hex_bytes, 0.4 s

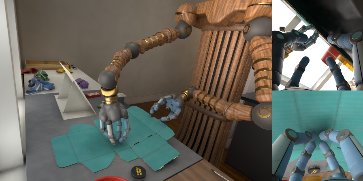R -40 438 629, 22 97 -9, 96 -23 -18, 18, tips 0 -18 178, 19 0 179, 0 19 179, -19 0 179. L 166 365 787, -75 39 -53, 32 92 22, 69, tips 0 45 179, 44 0 179, 0 -44 179, -44 0 179. Base. Camera 1323, 3 29 96, 99 -11 0

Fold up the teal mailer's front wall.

800800800800800800D458008008008008008008008008008008008008006777E787780A7FDA61800800800800800800800800800800800800800800800
